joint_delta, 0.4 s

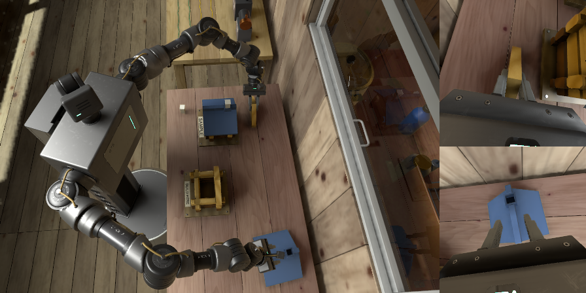R joints 94 21 -117 60 -33 7 -72, 781 -186 134, 50 30 -81, 51 -86 0, 47. L joints 87 64 -120 68 -36 44 -144, 534 497 56, 19 -60 -78, -95 -31 0, 22. Torso joints 762. Base. Camera 617 -417 1428, -12 43 -90, 96 29 1

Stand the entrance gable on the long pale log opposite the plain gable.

R500501500500500500500500 L555509499529453491506478 B500500500
